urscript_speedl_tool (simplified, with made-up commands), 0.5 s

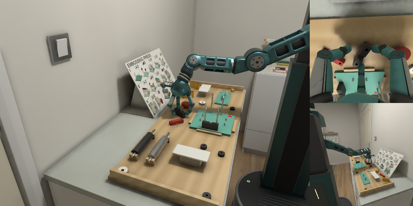R 117 486 964, 0 100 0, 83 0 56, 58, tips 0 -37 153, 32 19 152, -32 19 152. Base. Camera 528, 0 42 91, 100 1 0

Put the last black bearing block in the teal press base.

speedl(in_tool([0.001, -0.001, 0.001, 0.00, 0.00, 0.00]), a=5)
rq_move(186)
set_thumb([0.000, 0.018, 0.005])
set_index([-0.015, -0.009, 0.002])
set_middle([0.016, -0.007, 0.002])
set_base([0.000, 0.000, 0.000])
